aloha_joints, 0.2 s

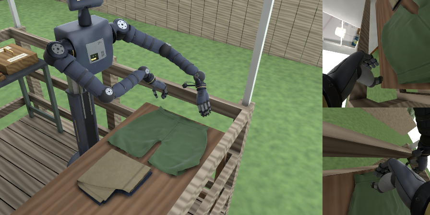R joints 49 -15 -90 80 23 -67 43, 355 281 140, 4 -3 -100, 58 82 0, 20, tips 15 29 124, 21 65 125, 4 64 125, -12 65 122, -28 67 109. L joints 49 44 -57 61 100 -39 -81, 678 318 141, 42 8 -91, -42 90 -12, 36, tips 15 -21 124, 21 -72 125, 4 -72 125, -12 -72 122, -27 -75 109. Torso joints 813. Base. Camera 1376 -970 1224, -51 63 -59, 77 63 2
[0.860, 0.775, -0.990, 1.069, 1.739, -0.678, -1.413, 0.38, 0.015, -0.021, 0.124, 0.021, -0.072, 0.125, 0.004, -0.072, 0.125, -0.012, -0.072, 0.122, -0.027, -0.075, 0.109, 0.862, -0.270, -1.575, 1.401, 0.396, -1.175, 0.758, 0.21, 0.015, 0.029, 0.124, 0.021, 0.065, 0.125, 0.004, 0.064, 0.125, -0.012, 0.065, 0.122, -0.028, 0.067, 0.109, 0.813, 0.000, 0.000, 0.000]

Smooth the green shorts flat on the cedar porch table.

[0.865, 0.781, -0.989, 1.075, 1.737, -0.685, -1.406, 0.38, 0.015, -0.021, 0.124, 0.021, -0.073, 0.125, 0.004, -0.072, 0.125, -0.012, -0.072, 0.122, -0.028, -0.074, 0.109, 0.867, -0.274, -1.569, 1.402, 0.402, -1.182, 0.754, 0.21, 0.015, 0.029, 0.124, 0.021, 0.065, 0.125, 0.004, 0.065, 0.125, -0.013, 0.065, 0.122, -0.028, 0.067, 0.109, 0.813, 0.000, 0.000, 0.000]
